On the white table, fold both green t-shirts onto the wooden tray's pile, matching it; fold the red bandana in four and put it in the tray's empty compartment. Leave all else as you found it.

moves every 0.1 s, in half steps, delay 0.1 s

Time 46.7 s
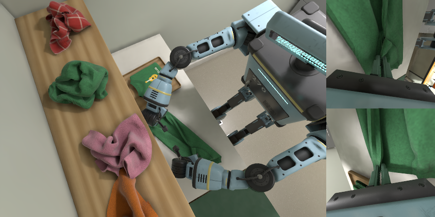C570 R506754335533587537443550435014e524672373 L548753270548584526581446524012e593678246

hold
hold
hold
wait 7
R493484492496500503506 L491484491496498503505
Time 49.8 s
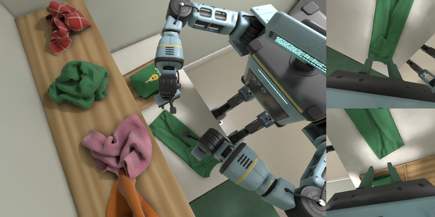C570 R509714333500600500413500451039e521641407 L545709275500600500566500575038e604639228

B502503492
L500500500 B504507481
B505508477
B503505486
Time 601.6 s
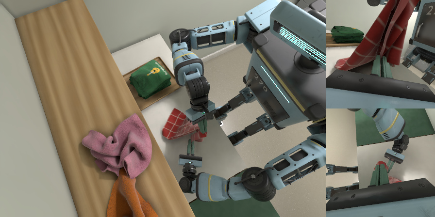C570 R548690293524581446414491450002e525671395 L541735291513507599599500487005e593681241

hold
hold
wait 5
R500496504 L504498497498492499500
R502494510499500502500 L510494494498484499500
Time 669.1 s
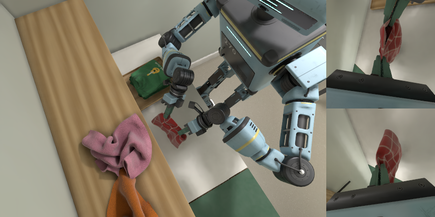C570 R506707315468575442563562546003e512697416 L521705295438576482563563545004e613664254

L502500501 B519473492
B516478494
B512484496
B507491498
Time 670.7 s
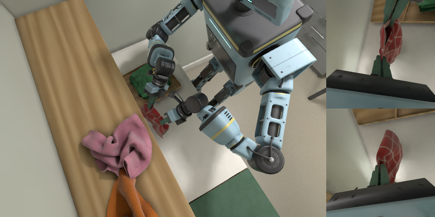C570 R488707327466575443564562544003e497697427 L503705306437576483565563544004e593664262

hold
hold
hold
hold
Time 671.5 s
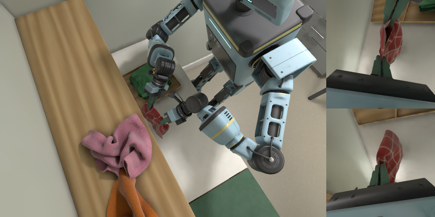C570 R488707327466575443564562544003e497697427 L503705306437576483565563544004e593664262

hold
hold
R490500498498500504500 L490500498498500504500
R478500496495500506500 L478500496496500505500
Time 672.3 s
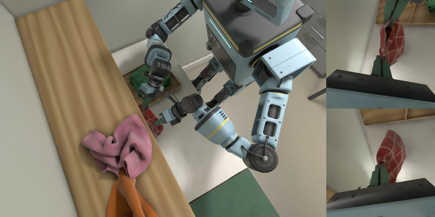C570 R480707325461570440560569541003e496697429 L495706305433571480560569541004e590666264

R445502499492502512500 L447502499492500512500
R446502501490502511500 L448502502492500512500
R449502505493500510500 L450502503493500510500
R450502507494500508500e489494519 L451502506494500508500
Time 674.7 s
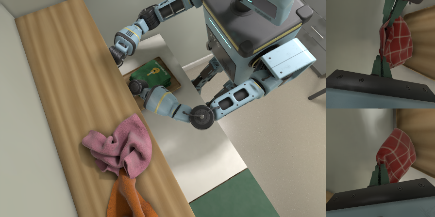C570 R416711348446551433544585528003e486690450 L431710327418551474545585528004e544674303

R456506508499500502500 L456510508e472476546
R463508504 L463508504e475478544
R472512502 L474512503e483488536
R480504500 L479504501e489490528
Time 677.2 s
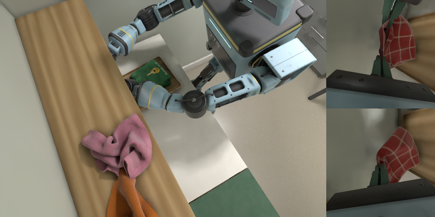C570 R407712349445550433544585528003e485686446 L422712328418550474544586527004e537669315

R544490487499498502500e502510519 L545488488497498501500
R550486484499498502500 L552486484
R555490482 L555488482499498502500
R559492479500498500500 L559490479500498500500
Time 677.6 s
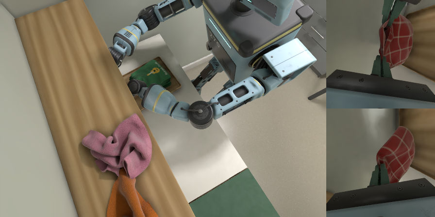C570 R415711346445549432543586528003e486688449 L430710326418549472543586527004e541668304

R559494479 L559492479501498498500
R559494477501498498500 L559494477
R558494476502498496500 L559494477501498498500
R558494474502498496500 L558494476502498496500e536488455
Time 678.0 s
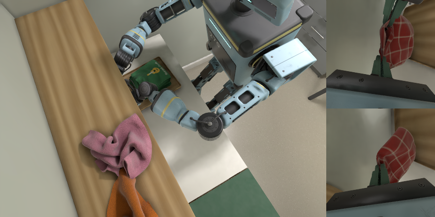C570 R429709341447550431543586529003e488693450 L445708321418550471543586528004e549668292

R558496474 L556494475e537486458
R557496474502498496500 L557496474502500496500
R557498472 L557498472504500495500
R557496469504500497500e505504476 L557496469504500495500
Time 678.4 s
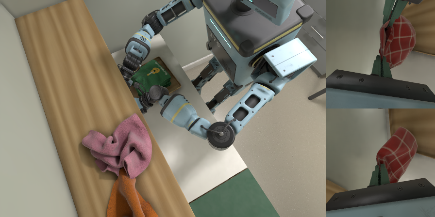C570 R442708336449552431545584530003e490695446 L457707315420552472545585529004e557666282

R557496467504500495500 L557494467503500495500
R556494466505500494500 L556494466503500495500
R558496465503500493500 L556494466503500495500
R557496467505500494500 L556496466505500494500
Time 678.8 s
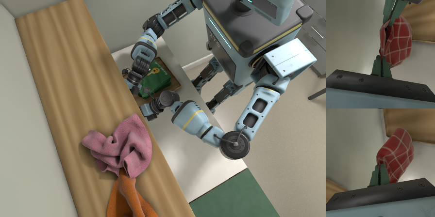C570 R454707329451556433548582533003e492696440 L469706308422556473548582532004e568664274

R557498469505500494500 L555496468506500492500e549480470
R557496474506500492500 L555496473506500492500
R555494477506500492500 L555498477508500493500
R555490482507500490500e507490470 L552498483514500493500
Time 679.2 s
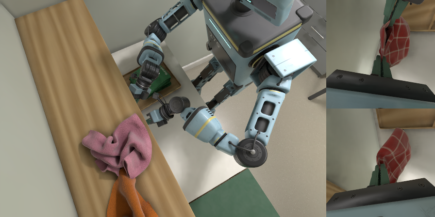C570 R466706322454561435552577536003e495697432 L482705302425561476552578535004e579661267

R556492489508500488500e506488472 L552500487519500493500
R555488495509502485500e506488472 L554500492521502492500
R558488499513502482500 L557502496525504490500
R560482499515502478500 L557498500528506487500
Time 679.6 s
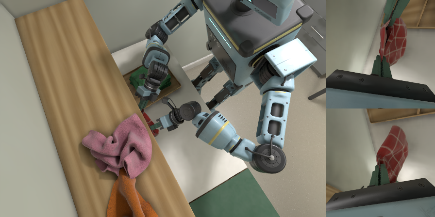C570 R478704320460569440560570540003e496695426 L493705300428568486556569545004e592658262

R561480502516502476500 L555496501531508486500
R556478504516502475500 L549494503531510486500
R551478504516504476500 L545492503530510488500
R543476503515504478500 L538490504528510487500
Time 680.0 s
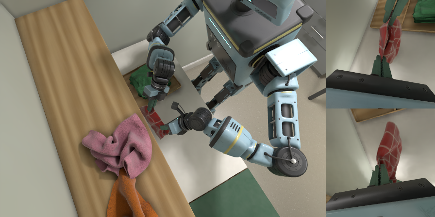C570 R491699321472581449571553546003e498691418 L505704300435576506565552555004e605656259

R537476502515504478500 L531490504527510489500
R530476503512504479500e504474473 L523488502524510491500
R523478502509504485500e498472481 L517488501519510491500
R516482503506502487500e494474489 L512488503514508493500
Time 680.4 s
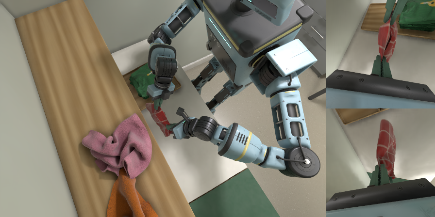C570 R498694321483589458579538548003e500686411 L511702301442578525573536559004e614654259

R511488501504502491500e494480495 L507492503509506495500
R504494502 L504496502
R502498501501500498500
hold
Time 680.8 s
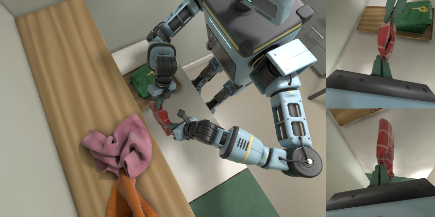C570 R500692322487591460582532547003e499682409 L512700301445578531576530558004e615653259

hold
hold
hold
hold
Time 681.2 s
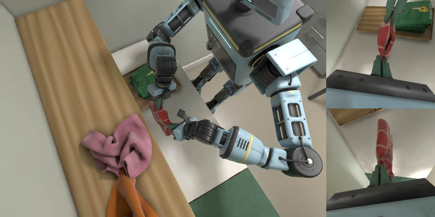C570 R500692322487591460582532548003e499682409 L512700301445578531576530558004e615653259

hold
hold
hold
hold
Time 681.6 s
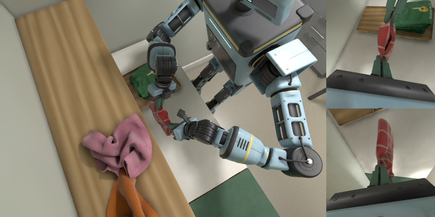C570 R500692322487591460582532548003e499682409 L512700301445578531576530558004e615653259

hold
hold
L503498499500500500540
L504494497500500500540
L504494495500500500540
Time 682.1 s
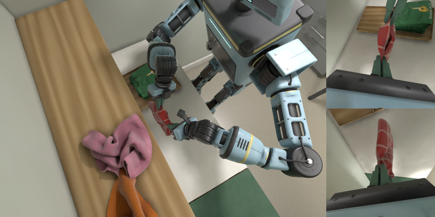C570 R500692322487591460582532548003e499682409 L512700301445578531576530558009e615653259

L504496497500500500540
hold
hold
hold
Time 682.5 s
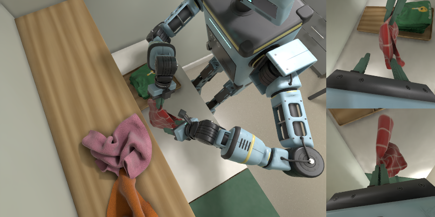C570 R500692322487591460582532548003e499682409 L513699300445578531576530558059e616653259

hold
hold
hold
hold
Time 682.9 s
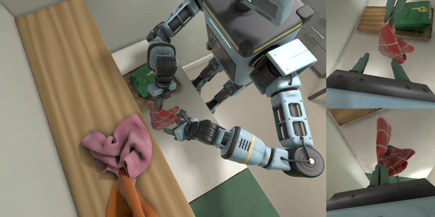C570 R500692322487591460582532548003e499682409 L513699300445578531576530558063e616653259

hold
hold
hold
hold
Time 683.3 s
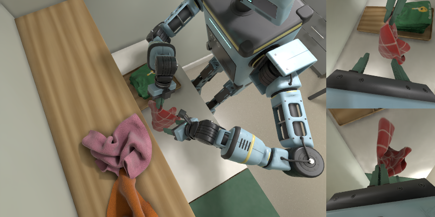C570 R500692322487591460582532548003e499682409 L513699301445578531576530558063e616653259

hold
hold
hold
hold
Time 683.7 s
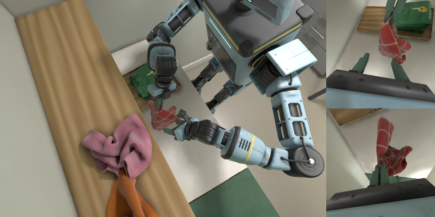C570 R500692322487591460582532548003e499682409 L513699301445578531576530558063e616653259

hold
hold
hold
hold
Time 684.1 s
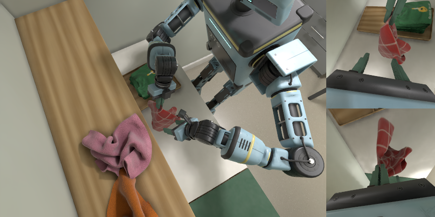C570 R500692322487591460582532548003e499682409 L513699301445578531576530558063e616653259

hold
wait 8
R497500501 L497500501
R493500501 L493500501500502500500 B498500502
R488500503500502500500 L488500503 B496501504
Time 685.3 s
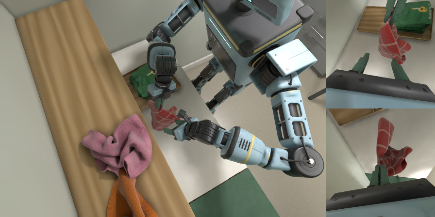C570 R500692322487591460582532548003e499682409 L513699301445578531576530558063e616653259

R483498508500504500500 L482500505500502500500 B495501506
R476498509500504500500 L475498506500504500500 B493501508
R469500510500504500500 L467500509 B491502510
R464500512500504500500 L460500510500504500500e455494501 B489502512
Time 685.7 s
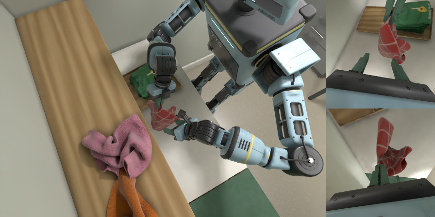C570 R500692322487591460582532548003e500682409 L513699301446578531576530557063e616653260

R463500513500506500500 L457500511500506500500 B488502514
R458500514500506500500 L453498511500506500500 B487502515
R453498515500508500500 L449498514500506500500 B486502516
R450500516500508500500 L445500514500506500500 B485503517
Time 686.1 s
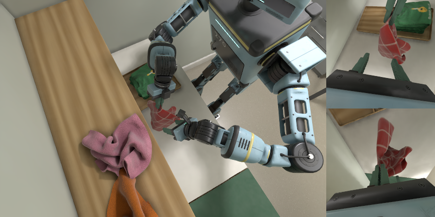C570 R499692322488591461582532548003e502682410 L513699301446578531576530557063e616653262

R448500517500508500500 L445500514502508501500 B484503517
R448500517500506500500 L443500513499508502500 B484503518
R448498517500506500500 L442500515500506500500 B484502518
R448500517500508500500 L442500515500506500500 B484502518
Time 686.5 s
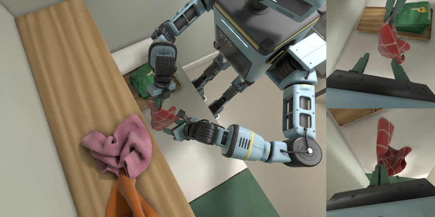C570 R500692322488591461582532548003e505681410 L513699301446578532576530557063e617654267

R449500518500508500500 L443500513500506500500 B484503517
R452500517500508500500 L448498513499508502500 B485503517
R454500514500506500500 L450500512499506502500 B486502516
R456502513500506500500 L453502511500506500500 B487502515
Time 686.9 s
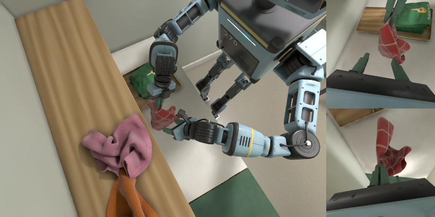C570 R500692322488591461582532547003e508680411 L513699301446578532576530557063e618655273

R461500513500506500500 L456500513 B488502513
R466498511500506500500 L463500509500504500500 B490502512
R472498509 L469500505500504500500 B491502510
R477500507500502500500 L474500503 B493501508
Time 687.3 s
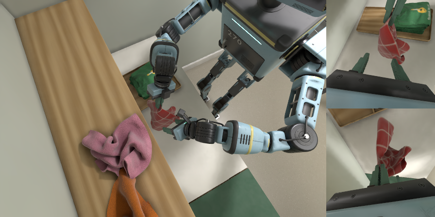C570 R500692322487591461582532547003e511679411 L513699301446578532576530557063e619656278

R482502505500502500500 L480502504500502500500 B495501506
R489500504 L488500503 B497500504
L495500502
hold
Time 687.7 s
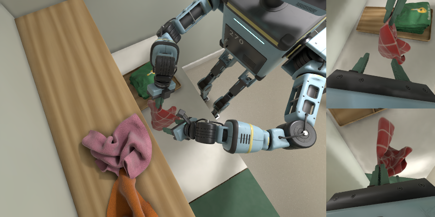C570 R500692322488591461582532548003e512678411 L513699301446578532576529558063e619656281

hold
hold
R500500500
hold
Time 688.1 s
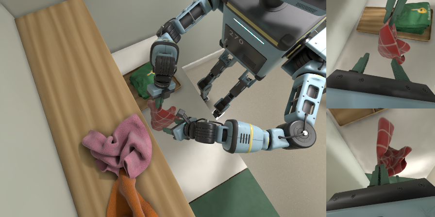C570 R499692322488591461582532548003e512678412 L512699301446578531576529558063e619656282

hold
hold
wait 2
L512494499504492502536
L522486495507482503500
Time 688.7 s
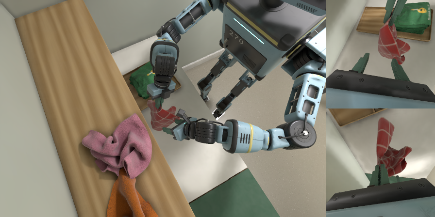C570 R499692322488591461582532548003e512678412 L513699301446578531576529558063e619656282

L531482495508474506500
L534482498512470508500
L531488506512468508500
L525496512512468508500
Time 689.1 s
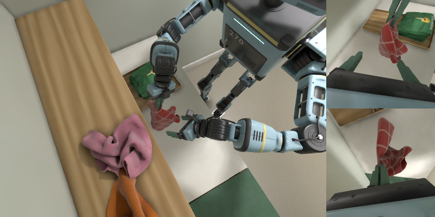C570 R500692322488591461582532548003e512678412 L519695300436573525561528574099e629655278

L521500521514466509500
L519502525514466509500
L518504528513468506500
L513504528514468507500
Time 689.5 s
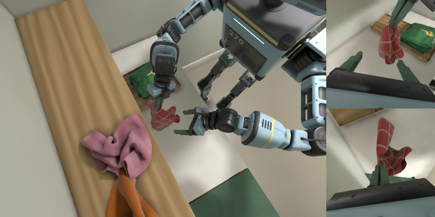C570 R499692322488591461582532548003e512678412 L523695304428567516542525587099e637654276

L509504528514466509500
L505506527514466509500
L503508526512466508500e489528506
L500510524512466508500
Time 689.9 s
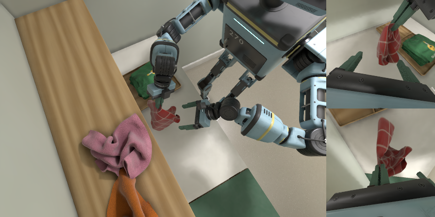C570 R499692322488591461582532548003e512678412 L526697311421561502515516598099e638659276

L500512524514466509500
L497516525514466509500
L495516524512466508500
L494518526512468508500
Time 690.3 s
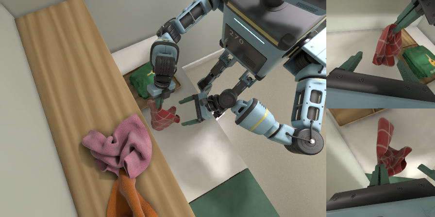C570 R499692322488591461582532548003e512678412 L525699316419557487489507599099e634668278

L494516522510476507500
L496512514507482503500e477518511
L497506505504490502500
hold
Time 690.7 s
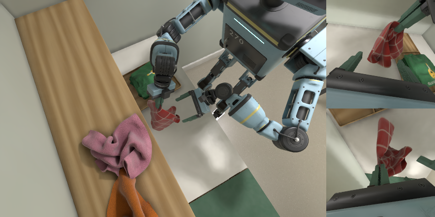C570 R499692322488591461582532548003e512678412 L524702320419555477473500596099e627675282

hold
hold
L495502502496498503506e490496502
L489502508493494506500e474484503
L482502529495498506500e451436501
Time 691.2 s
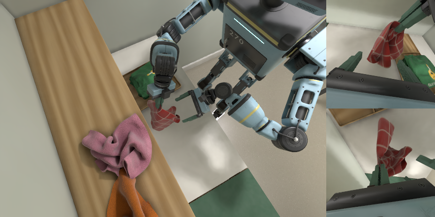C570 R499692322488591461582532548003e512678412 L524702320419554476472501596105e626675282

L484504530497500505500e437378503
L495504502495496502500e442344510
L502508486496494500500e448344526
L498510499497496501500e435358553
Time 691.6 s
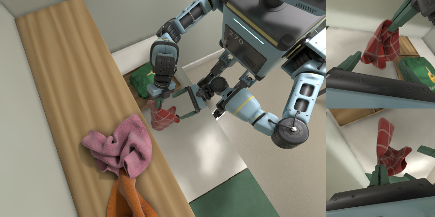C570 R499692322488591461582532548003e512678411 L521703324417549472470503595105e614653284

L496512505497496501500e425366580
L497504488495492502500e431372596
L491502472489488504500e434408602
L481508475488486507500e445464576
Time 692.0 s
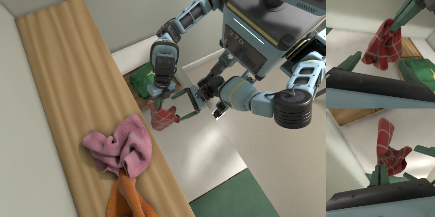C570 R499692322488591461582532548003e512678411 L520704322417546468466505594105e600624299

L473516483489488508500e455508545
L472524485493492506500e467526522
L474512485493494506500e480520515
L485512491e487514509
